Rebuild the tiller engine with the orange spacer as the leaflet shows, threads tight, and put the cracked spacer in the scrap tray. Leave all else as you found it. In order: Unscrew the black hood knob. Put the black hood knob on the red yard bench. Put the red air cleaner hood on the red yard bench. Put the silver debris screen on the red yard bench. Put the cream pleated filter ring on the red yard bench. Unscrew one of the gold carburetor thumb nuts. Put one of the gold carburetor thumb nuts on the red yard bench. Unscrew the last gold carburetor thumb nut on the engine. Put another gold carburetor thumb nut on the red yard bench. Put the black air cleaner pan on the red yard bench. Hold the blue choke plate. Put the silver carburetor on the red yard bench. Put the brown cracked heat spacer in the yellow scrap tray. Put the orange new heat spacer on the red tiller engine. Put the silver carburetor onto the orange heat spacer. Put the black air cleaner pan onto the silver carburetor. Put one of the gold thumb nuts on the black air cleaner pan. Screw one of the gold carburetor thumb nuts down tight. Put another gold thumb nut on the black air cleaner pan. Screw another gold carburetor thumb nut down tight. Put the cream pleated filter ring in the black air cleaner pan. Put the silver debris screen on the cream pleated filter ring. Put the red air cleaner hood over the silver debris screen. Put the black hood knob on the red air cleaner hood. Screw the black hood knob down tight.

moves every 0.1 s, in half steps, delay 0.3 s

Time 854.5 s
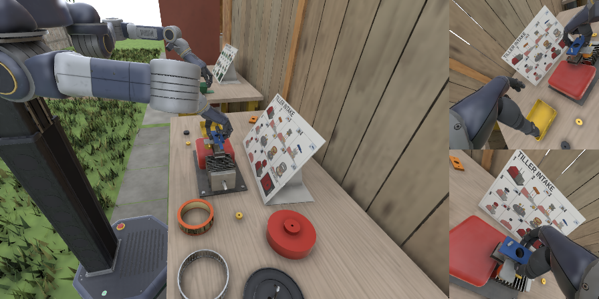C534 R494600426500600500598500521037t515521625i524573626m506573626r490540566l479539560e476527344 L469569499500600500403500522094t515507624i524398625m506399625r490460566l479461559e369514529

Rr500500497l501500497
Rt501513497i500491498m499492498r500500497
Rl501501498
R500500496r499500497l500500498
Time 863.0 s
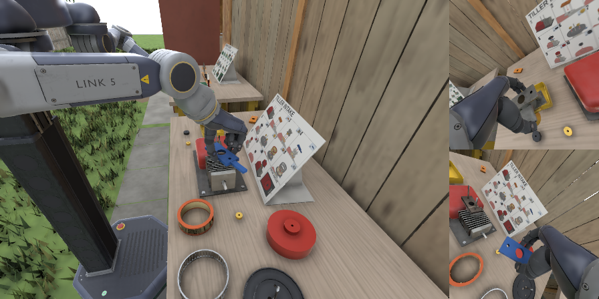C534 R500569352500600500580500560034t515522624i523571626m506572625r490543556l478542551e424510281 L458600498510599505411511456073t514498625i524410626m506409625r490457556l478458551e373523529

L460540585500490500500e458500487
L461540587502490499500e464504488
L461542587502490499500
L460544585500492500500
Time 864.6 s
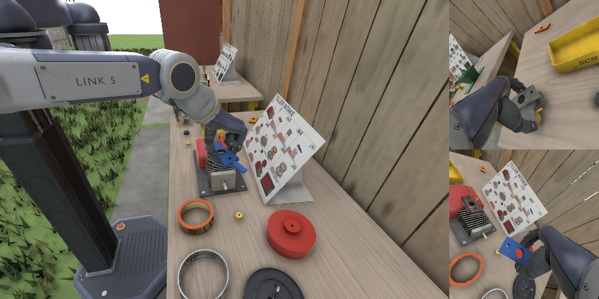C534 R500569352500600500580500560034t515522624i523571626m506572625r490543556l478542551e424509281 L436638550509599507420511440074t515498625i524410625m506409625r490457556l478458551e350541521

Lt500503500i500496500m500495500
Lt500507500i500492500m500492500r500502504l501502503
Lt500505500r500501504l500501503
Lt500503500r500502507l500502505
Lr500500504l500501503
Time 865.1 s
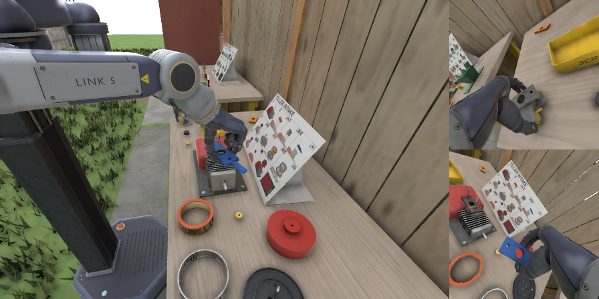C534 R500569352500600500580500560034t515522624i523571626m506572625r490543556l478542551e424509281 L436638550509599507421511440082t516502624i524406625m506405625r490457556l478458551e350542520

L500498496r500500503l500500503
Lr500500502l501500502
Lr500501503
Lr500500502l500500501
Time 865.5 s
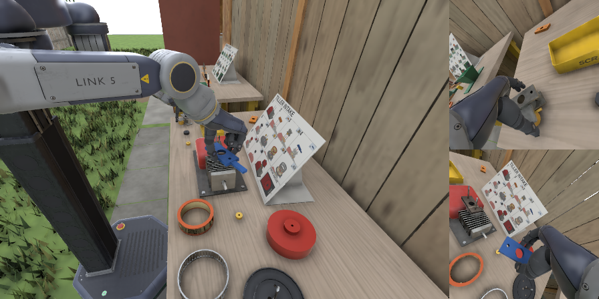C534 R500569352500600500580500560034t515522624i523571626m506572625r490543556l478542551e424509281 L436638550509599507421512440094t515508624i524399625m506399625r490459562l478460556e350542520

Lr500500501l500500501
L497492499r500500501
L497480499
L499466498t500493500i499508500m500508500l501501501e506462513
L501454494t500489500i499512500m500512500e507452515
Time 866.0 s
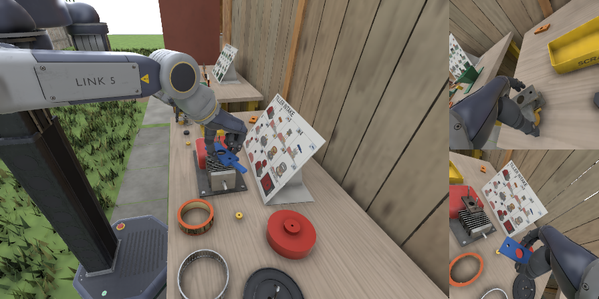C534 R500569352500600500580500560034t515522624i523571626m506572625r490543556l478542551e424509281 L436638550509599507421512440093t515507624i524399625m506399625r490459566l478460559e350542520

L509450477t500490500i500511500m500512500
L518452458498502501500t499491500i500504500m500505500
L529454438499504503500t499497500i500504500m500505500
L538456423501506502500t500497500i500504500
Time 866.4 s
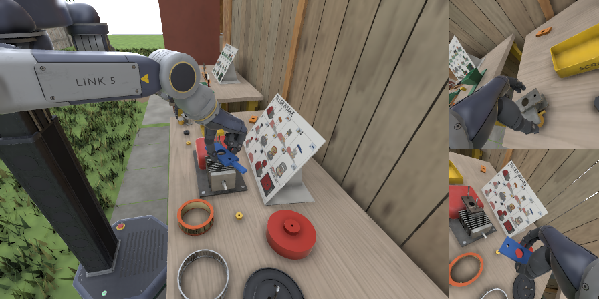C534 R500569352500600500580500560034t515522624i523571626m506572625r490543556l478542551e424509281 L436631549509599507421512440079t516500625i523408626m506407625r490460566l479461560e350535522

L542458414498508501500t500498500
L543458411498510501500e539482516
L541458409499510503500i500501500m500502500r500500499l500500499
L543458411499510503500t501492499i500505499m500506499r500500498l500500498
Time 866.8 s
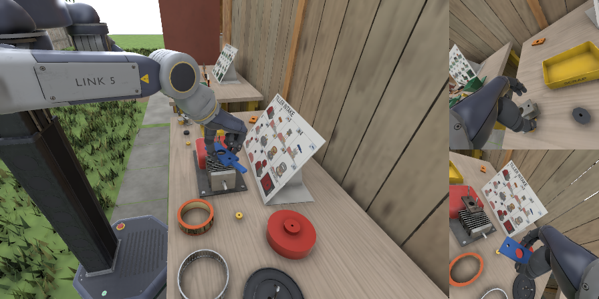C534 R500569352500600500580500560034t515522624i523571626m506572625r490543556l478542551e424509281 L443621537508599507419511442064t515493625i524414626m506414625r490460566l479461560e352529524

L543460411499512503500t500500499i500501500m500501500r500500499l500499500e563490517
L543458411498512504500t500501500i500498500m500498500r500500501l500500501e572486516
L543458408497512502500r500500501e577486512
L544458410498512501500
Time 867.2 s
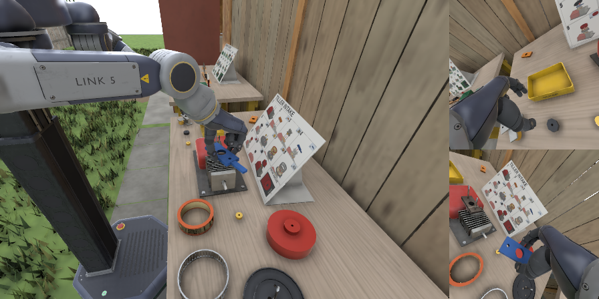C534 R500569352500600500580500560034t515522624i523571626m506572625r490543556l478542551e424509281 L452612517507600505415509448057t515490625i524417625m506418625r490460565l479461559e361526527

L543460411499512503500
L541460409498512504500e593492497
L541458409498514504500e598484489
Re504498502 L543458411499512503500e597488481
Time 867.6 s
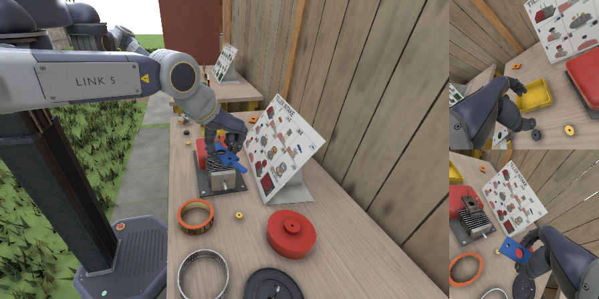C534 R500569352500600500580500560034t515522624i523571626m506572625r490543556l478542551e424509281 L462603497506600503410507456060t515491625i524416625m506416625r490460566l479461560e378524530

L544458413498512501500e596492476
Re504498502 L543462411498512501500e595492467
Re504500502 L543466408499510503500e596494457
L545472407499510503500e597498447
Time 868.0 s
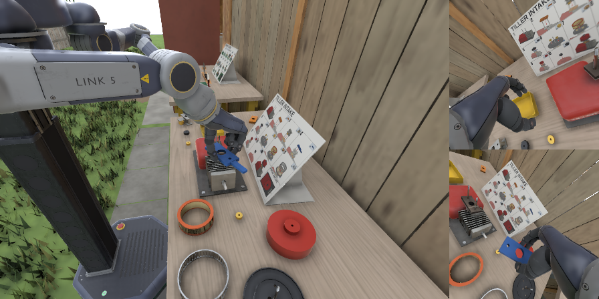C534 R500569352500600500580500560034t515522624i523571626m506572625r490543556l478542551e424509281 L472594477503600502406504465060t515491625i524416625m506416625r490460566l479461560e399522527

L543480408498510501500e587498444
L543490411498508501500e581502438
L538498419498506501500e571512440
L533506429498506501500e557512444
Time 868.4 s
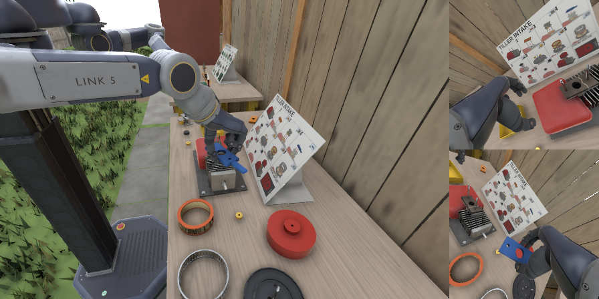C534 R500569352500600500580500560034t515522624i523571626m506572625r490543556l478542551e424509281 L482587456501600501404501473060t515491625i524416625m506416625r490460566l479461560e420520518

L523516447
L514526467499502498500
L506540484
L501558494
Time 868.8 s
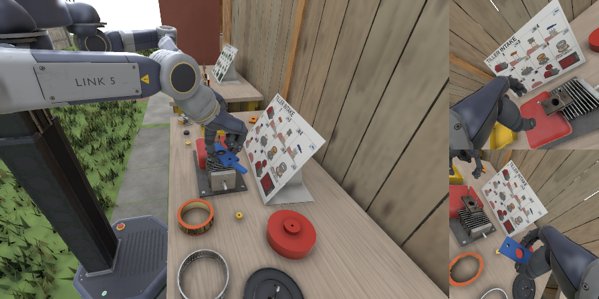C534 R500569352500600500580500560034t515522624i523571626m506572625r490543556l478542551e424509281 L490586438499600500402500478060t515491625i524416625m506416625r490460566l479461560e436521505

L498570501e504538488
L498574501e502536492
L498566501e501536490
L497554502e499534491
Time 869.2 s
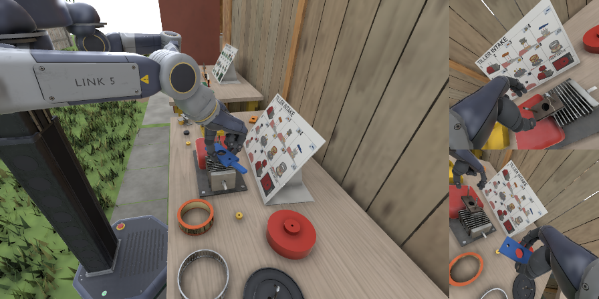C534 R500569352500600500580500560034t515522624i523571626m506572625r490543556l478542551e424509281 L493595433500600500402500479060t515491625i524416625m506416625r490460566l479461560e440528500

L497540502e498524494
L496526500
L497514499t500492500i500508500m500508500
L498508501t500488500i500512500m500512500
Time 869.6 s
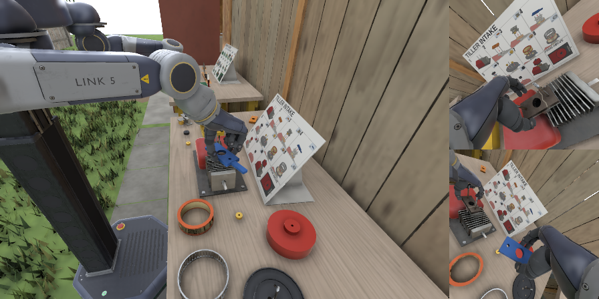C534 R500569352500600500580500560034t515522624i523571626m506572625r490543556l478542551e424509281 L493610433500600500402500479060t515491625i524416625m506416625r490460566l479461560e440535498

Lt500489500i500512500m500512500
Lt500499500i500501500m500501500
Lt500494498i500502499m500501499r500500499l500500499
Lt501485497i499506499m500505498r500500497l501500497
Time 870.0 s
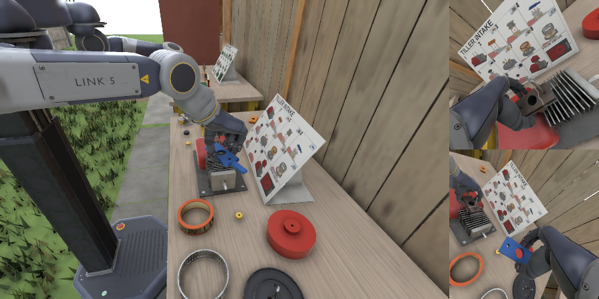C534 R500569352500600500580500560034t515522624i523571626m506572625r490543556l478542551e424509281 L493615433500600500402500479046t515484625i524423625m506423625r490460566l479461560e440538497

Lt502481495i499509498m500509497
Lt502483496r500500497l501499497
Lt502480496i499512498m499512497r500500497l501500497
L498498504r500500497l500500498
